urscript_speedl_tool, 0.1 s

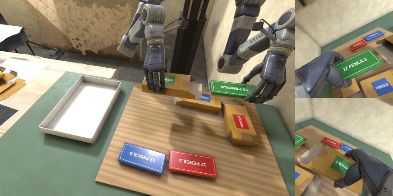R 74 371 431, 28 96 -6, -21 0 -98, 87, tips 16 -4 124, 21 98 126, 5 97 125, -13 96 121, -28 98 105. L 364 352 370, -25 97 5, 20 0 98, 65, tips 15 -7 125, 21 -87 125, 4 -87 126, -12 -87 121, -28 -84 109. Base. Camera 547, 2 74 68, 100 -3 0

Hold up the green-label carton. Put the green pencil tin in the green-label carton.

speedl(in_tool([0.000, 0.000, 0.000, 0.00, 0.00, 0.00]), a=5) # right
rq_move(65) # right
set_thumb([0.000, 0.000, 0.000]) # right
set_index([0.000, 0.000, 0.000]) # right
set_middle([0.000, 0.000, 0.000]) # right
set_ring([0.000, 0.000, 0.000]) # right
set_little([0.000, 0.000, 0.000]) # right
speedl(in_tool([0.000, 0.000, 0.000, 0.00, 0.00, 0.00]), a=5) # left
rq_move(122) # left
set_thumb([0.000, 0.000, 0.000]) # left
set_index([0.000, 0.000, 0.000]) # left
set_middle([0.000, 0.000, 0.000]) # left
set_ring([0.000, 0.000, 0.000]) # left
set_little([0.000, 0.000, 0.000]) # left
set_base([0.000, 0.000, 0.00])
